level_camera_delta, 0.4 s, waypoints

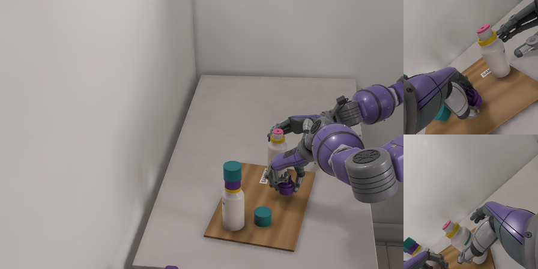R 206 961 1579, -60 24 -77, -79 0 61, 85, tips 15 -3 124, 21 97 125, 4 97 125, -12 98 122. L 189 1013 1421, 0 100 0, 94 0 -35, 33, tips 15 -21 124, 24 -69 125, 7 -69 125, -10 -40 60. Base. Camera 1063, -2 51 86, 100 4 0

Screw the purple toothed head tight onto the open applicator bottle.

R500500500500500500501t500500500i500500500m500500500r500500500 L499458515500467500485t501484497i499510498m500508498r500499496 B500500500
